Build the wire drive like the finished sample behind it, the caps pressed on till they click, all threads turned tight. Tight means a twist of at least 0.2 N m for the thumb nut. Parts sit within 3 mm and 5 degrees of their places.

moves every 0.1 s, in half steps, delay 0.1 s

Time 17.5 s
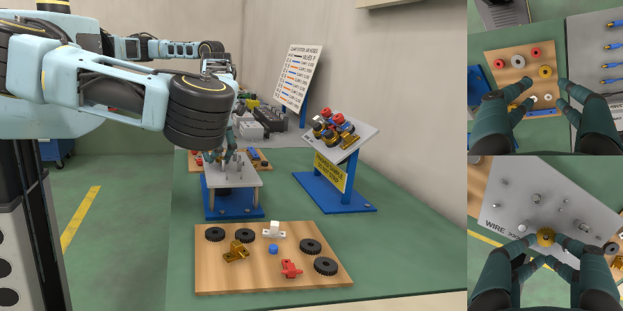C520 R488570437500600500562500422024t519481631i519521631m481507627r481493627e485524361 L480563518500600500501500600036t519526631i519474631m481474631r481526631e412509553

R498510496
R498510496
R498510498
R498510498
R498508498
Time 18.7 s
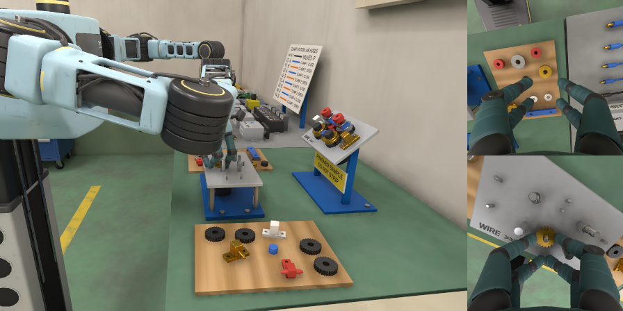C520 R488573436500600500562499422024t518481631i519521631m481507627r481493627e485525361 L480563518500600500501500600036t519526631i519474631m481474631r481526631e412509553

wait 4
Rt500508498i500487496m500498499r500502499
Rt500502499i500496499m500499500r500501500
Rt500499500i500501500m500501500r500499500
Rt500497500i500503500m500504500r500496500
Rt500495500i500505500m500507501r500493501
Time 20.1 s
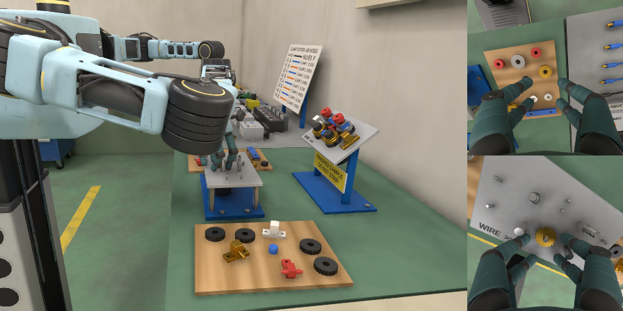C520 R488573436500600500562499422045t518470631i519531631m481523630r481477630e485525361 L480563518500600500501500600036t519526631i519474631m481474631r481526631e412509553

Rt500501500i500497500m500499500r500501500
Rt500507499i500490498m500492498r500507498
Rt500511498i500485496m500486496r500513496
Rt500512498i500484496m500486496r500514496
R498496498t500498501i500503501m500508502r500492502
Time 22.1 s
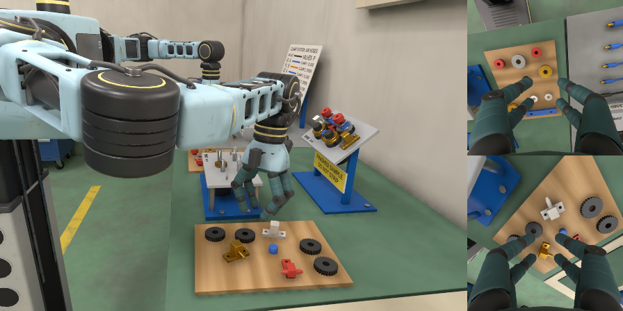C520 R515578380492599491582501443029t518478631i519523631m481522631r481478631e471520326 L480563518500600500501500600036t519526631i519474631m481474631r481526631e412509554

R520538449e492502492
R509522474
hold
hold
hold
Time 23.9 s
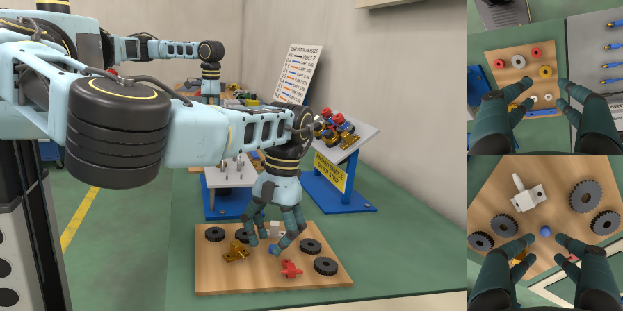C520 R517588373492599489584500445029t518478631i519523631m481522631r481478631e469522325 L480563518500600500501500600036t519526631i519474631m481474631r481526631e412509553

hold
R498504500t500505500m500496500r500506500
Rt500505500i500496500m500496500r500506500
Rt500505500i500496500m500496500r500506500
Rt500505500m500496501r500506500
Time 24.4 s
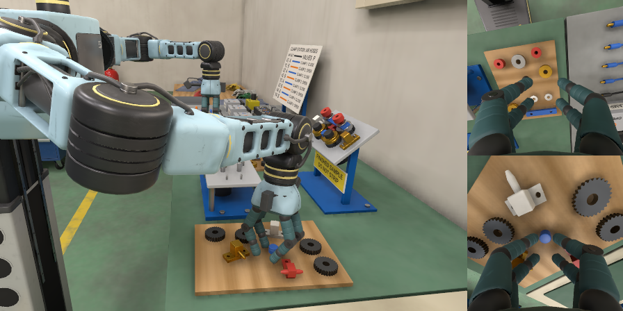C520 R518591373492599489584500445019t518484631i519519631m481518631r481484631e469523325 L480563518500600500501500600036t519526631i519474631m481474631r481526631e412509553

Rt500501500i500501501m500496501r500506500
Rt500499500i500501500m500496500r500506500
Rm500494500r500506500
Rm500494500r500505500
Rm500495500
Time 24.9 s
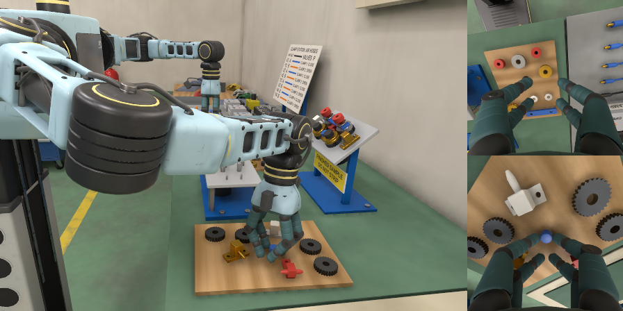C520 R518591373492599489584500445017t518485631i519518631m481511631r481494631e469523325 L480563518500600500501500600036t519526631i519474631m481474631r481526631e412509553

Rm500494500
Rt500503499i500496499m500496498r500504498
Rt500508497i500490497m500490495r500511495
Rt500505500i500495500m500496499r500501499
Rt500503499i500496498m500493497r500507497
Rt500506497i500489496m500487494r500512494
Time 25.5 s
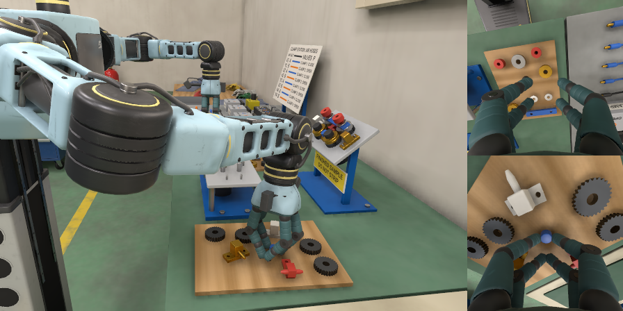C520 R518591373492599489584500445014t518487631i519517631m481508631r481495631e469523325 L480563518500600500501500600036t519526631i519474631m481474631r481526631e412509553

Rt500510495i500483493m500482491r500518490
R498498500t500509496
R496488502r500517491
R494472510
R483450531500502500500
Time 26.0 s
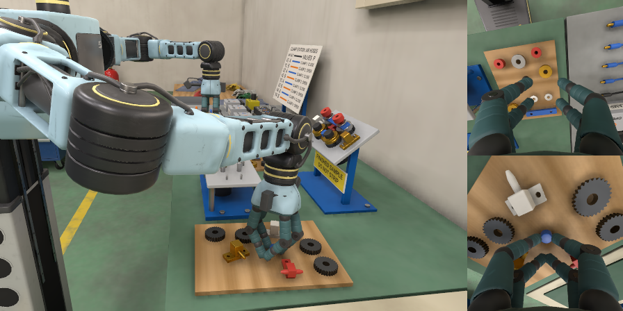C520 R517590373492599489584500445012t518488630i519516631m481506631r481496631e469523325 L480563518500600500501500600036t519526631i519474631m481474631r481526631e412509553

R472432559500506500500
R458420588498510500500
R450416610498512500500e540480548
R443416624500514502500
R439422630500514502500
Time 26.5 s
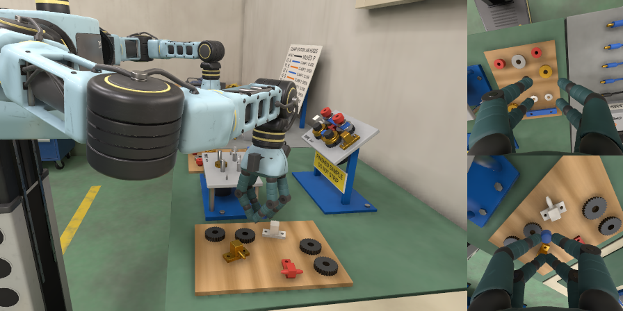C520 R510574390493599489580499440012t518488630i519516631m481506631r481496631e475519332 L480563518500600500501500600036t519526631i519474631m481474631r481526631e412509553

R437428636500514502500e550478590
R434438637500514500500e548462598
R434450639502514500500e542466608
R434466637502516502500e534460611
R443494620502514502500e522476599
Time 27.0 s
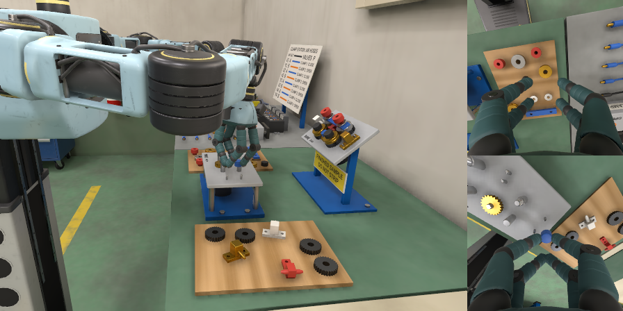C520 R497560420491599489573499432012t518488630i519516631m481506631r481496631e485512354 L480563518500600500501500600036t519526631i519474631m481474631r481526631e412509553

R454520592502510500500e513490583
R472534557502506500500
R483536527
R494526508
hold
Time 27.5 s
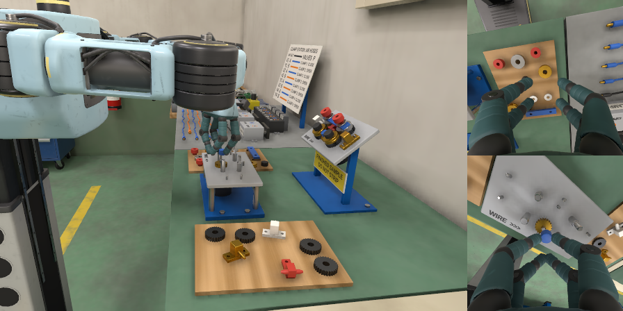C520 R489565436490599490569499428012t518488630i519516631m481506631r481496631e487512366 L480563518500600500501500600036t519526631i519474631m481474631r481526631e412509553

hold
hold
hold
Rt500511495i500480491m500480489r500520488
R496502500t500518491i500471484m500471481r500530480
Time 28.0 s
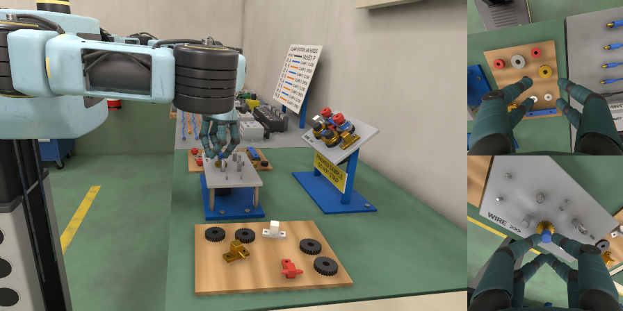C520 R489566436490599490569500428012t518488630i519516631m481506631r481496631e487513365 L480563518500600500501500600036t519526631i519474631m481474631r481526631e412509553

R496504500t500520490i500468482m500468478r500532477
R496508500i500468481m500468477r500532476
R496510500
R498510498i500468481
R498510498
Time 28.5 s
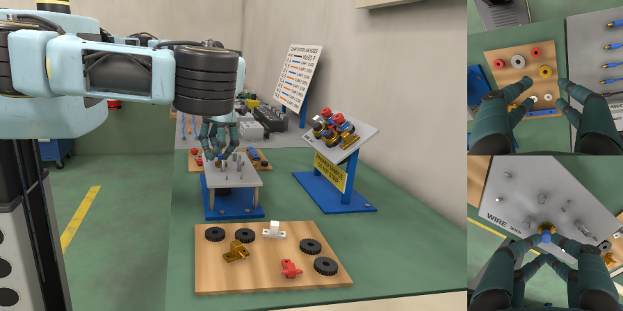C520 R489567437490599490569500428011t518488630i519516630m481506631r481496631e487514366 L480563518500600500501500600036t519526631i519474631m481474631r481526631e412509553

R498512496
R498512498
R498512498
R498512498
R498514498
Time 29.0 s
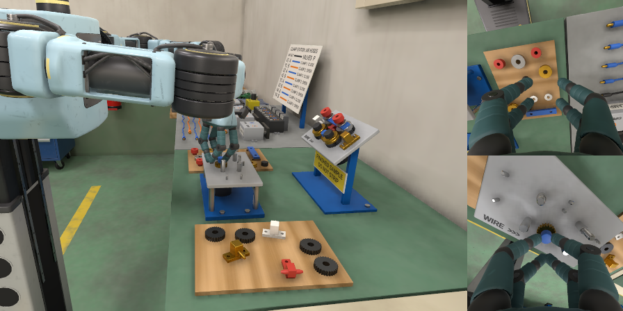C520 R489569437490599490569500428011t518489630i519516630m481506631r481496631e487515366 L480563518500600500501500600036t519526631i519474631m481474631r481526631e412509553

R498516498
R498516500
R500500498500500500500
R498498498
hold
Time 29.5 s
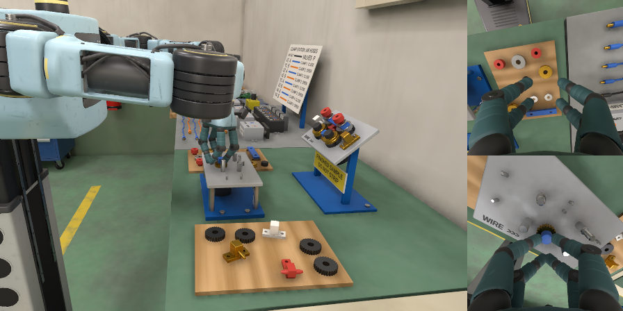C520 R489569437491599491569499428010t518489630i519516630m481506631r481496631e487515366 L480563518500600500501500600036t519526631i519474631m481474631r481526631e412509553

hold
hold
hold
R498502500500500502500t500515492i500475488m500474484r500525483
Rt500505498i500491497m500491496r500509496
Rt500499500i500501500m500501500r500499500
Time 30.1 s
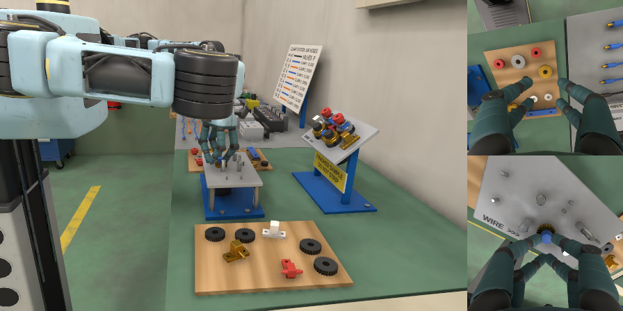C520 R489569437490599491569500428012t518488630i519516630m481506631r481496631e487515366 L480563518500600500501500600036t519526631i519474631m481474631r481526631e412509553

Rt500497500i500503500m500503500r500497500
Rt500495501i500504500m500505500r500495500
Rt500489501i500510500m500513500r500484500
Rt500492501i500511500r500485500
Ri500505501m500510500
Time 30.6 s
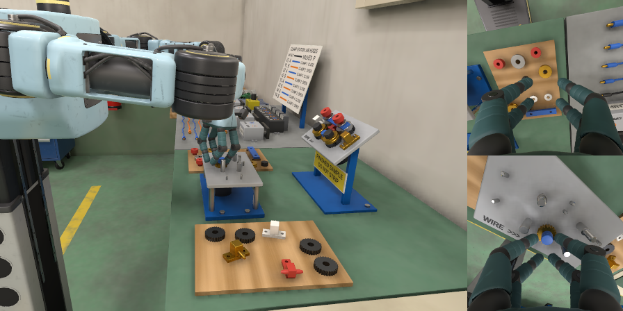C520 R489570437490599490569500428031t518479631i519526630m481517631r481483632e487515366 L480563518500600500501500600036t519526631i519474631m481474631r481526631e412509553

Ri500498500
Ri500494500
R498496498i500495500
R498486498
R498472494t500496501i500503501m500504500r500496500
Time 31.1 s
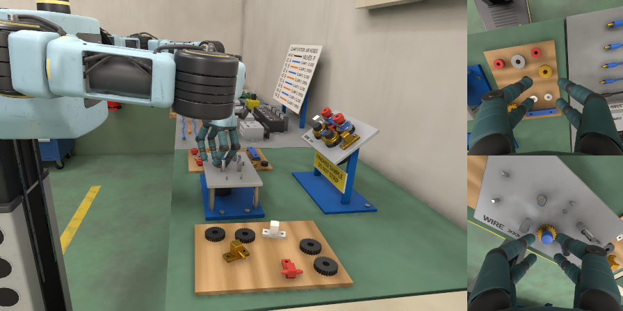C520 R489569437490599491569500428029t518478631i519523631m481522631r481478631e487515366 L480563518500600500501500600036t519526631i519474631m481474631r481526631e412509553

R499456480500494498500t500496500i500503500
R500446462502486498500i500503500
R503458426504470496500
R504480392506458496500
R505510364508446496500
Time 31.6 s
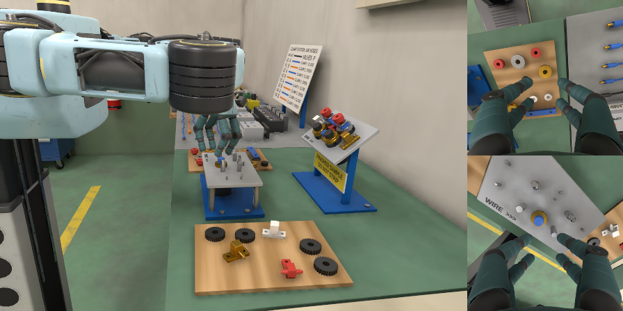C520 R489560426494599492579500439035t518474631i519526631m481526631r481474631e486511354 L480563518500600499501501600036t519526631i519474631m481474631r481526631e412509553

R504534352510442496500e442512350
R502558352510442496500e424516351
R502572360508444496500
R501582382506454498500
R500582408504464500500
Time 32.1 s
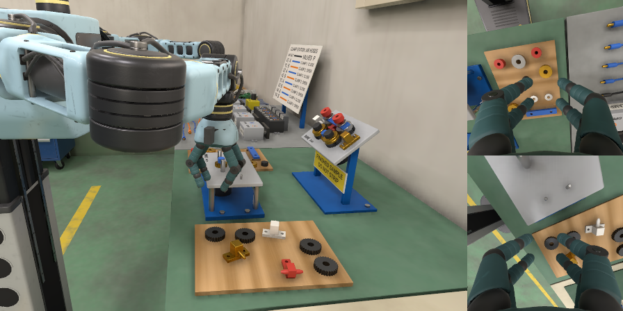C520 R491573396499600498597501477036t518474631i519526631m481526631r481474631e470515324 L480563518500600500501500600036t519526631i519474631m481474631r481526631e412509554

R500570444502478500500
R499550470500488500500
R498528490
R498512496
hold
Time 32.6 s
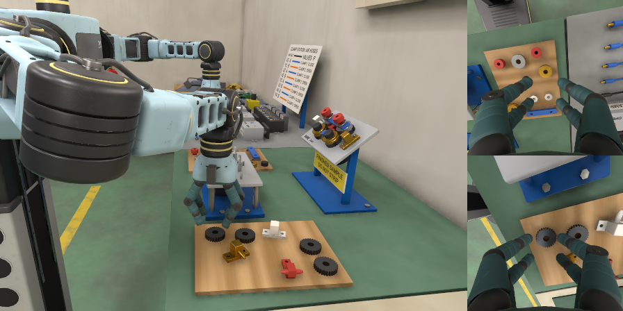C520 R491583389499600499599501487036t518474631i519526631m481526631r481474631e464518318 L480563518500600500501500600036t519526631i519474631m481474631r481526631e412509553

hold
hold
R500506500502500498500
R500516500
R500532498502498498500
R500542498
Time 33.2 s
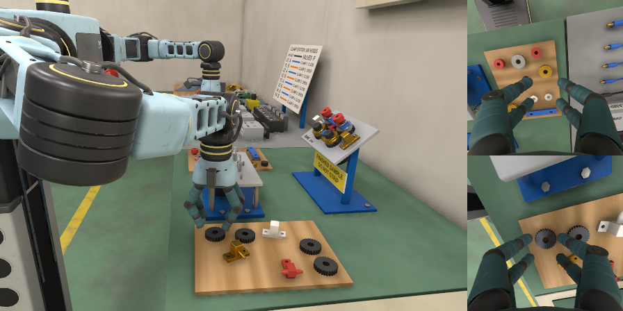C520 R491585389500600500599500487036t518474631i519526631m481526631r481474631e464518318 L480563518500600500501500600036t519526631i519474631m481474631r481526631e412509553

R500540500
R500532500t500505500i500494500m500493500r500507500
R498518500t500512500i500488500m500488500r500512500
Rt500509500i500492500m500492500r500508500
Rt500502499i500496498m500494498r500506498
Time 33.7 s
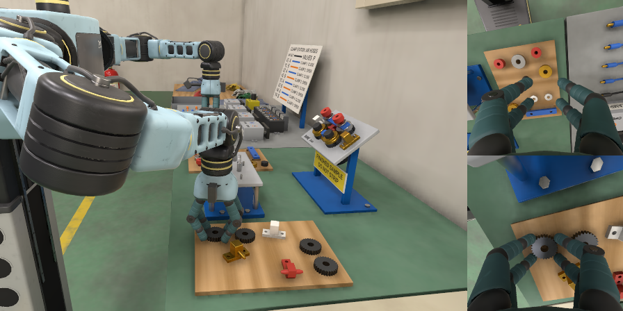C520 R491592389500600500599500488022t518481631i519519631m481520632r481480632e464521319 L480563518500600500501500600036t519526631i519474631m481474631r481526631e412509553

Rt500502498i500492496m500490496r500510496
Rt500506496i500486494m500484493r500515493
R498500498
R498484500t500506498i500489496m500488496r500513495
R500462504502496500500
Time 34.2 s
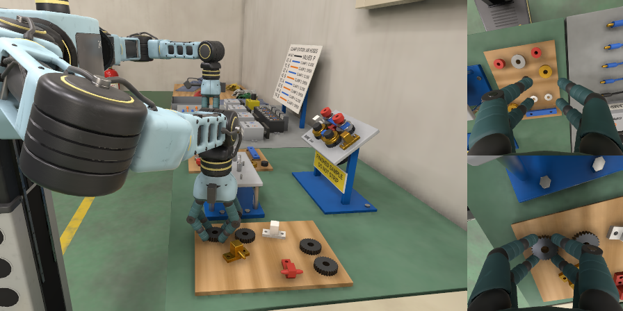C520 R491592389500600500599500488018t518482629i519517630m481517630r481483630e464521319 L480563518500600500501500600036t519526631i519474631m481474631r481526631e412509553

R503430522500480498500r500512496e518474511
R506404542500458498500
R509392574500430500500
R514394599500406500500
R517406615498390500500
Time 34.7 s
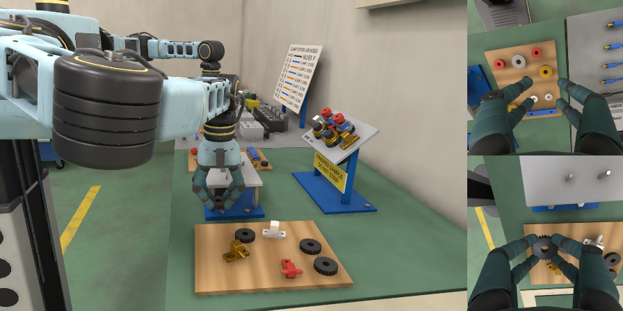C520 R493572400500600501597499524018t519482629i519517630m481517630r481483630e472515326 L480563518500600500501500600036t519526631i519474631m481474631r481526631e412509553

R517418623500382500500e573466615
R517432627500380500500
R517442629500378500500
R519454631502376498500
R519466629502374498500
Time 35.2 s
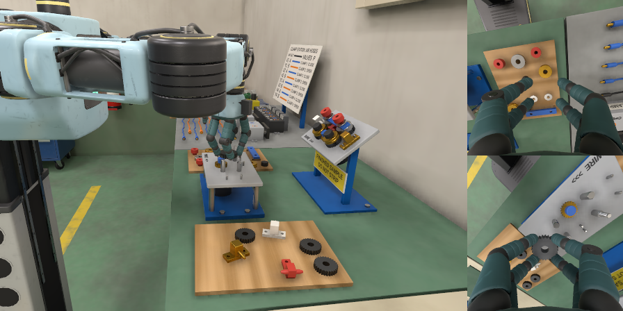C520 R498557428499600500539501592018t519482629i519517630m481517630r481483630e485509353 L480563518500600500501500600036t519526631i519474631m481474631r481526631e412509553

R517486621502382498500
R514504607502396498500e506496606
R509522574502428498500
R506530542502458498500
R503524514502482498500
